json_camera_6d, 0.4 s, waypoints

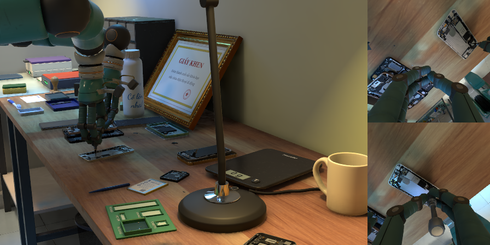R -215 35 1241, 3 97 24, -29 24 -93, 3, tips 0 -9 145, 12 9 146, -12 13 145. L -223 -1 1384, -18 98 1, -34 -5 -94, 0, tips 0 6 145, 12 -4 146, -12 -3 146. Base. Camera 391, -2 -97 -25
{"right": {"position": [-0.215, 0.035, 1.241], "rotation": [0.955, 0.043, -0.292, -0.294, 0.241, -0.925], "gripper": 0.003, "thumb": [0.000, -0.009, 0.145], "index": [0.012, 0.009, 0.146], "middle": [-0.012, 0.013, 0.145]}, "left": {"position": [-0.223, -0.001, 1.384], "rotation": [0.922, 0.174, -0.345, -0.341, -0.052, -0.939], "gripper": 0.000, "thumb": [0.000, 0.006, 0.145], "index": [0.012, -0.004, 0.146], "middle": [-0.012, -0.003, 0.146]}, "base": [0.000, 0.000, 0.000]}

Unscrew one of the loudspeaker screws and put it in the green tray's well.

{"right": {"position": [-0.215, 0.034, 1.240], "rotation": [0.955, 0.043, -0.292, -0.294, 0.240, -0.925], "gripper": 0.000, "thumb": [0.000, 0.006, 0.137], "index": [0.012, 0.003, 0.143], "middle": [-0.012, -0.005, 0.137]}, "left": {"position": [-0.223, 0.000, 1.384], "rotation": [0.922, 0.174, -0.345, -0.341, -0.052, -0.939], "gripper": 0.000, "thumb": [0.000, 0.004, 0.144], "index": [0.012, -0.002, 0.145], "middle": [-0.012, -0.002, 0.146]}, "base": [0.000, 0.000, 0.000]}
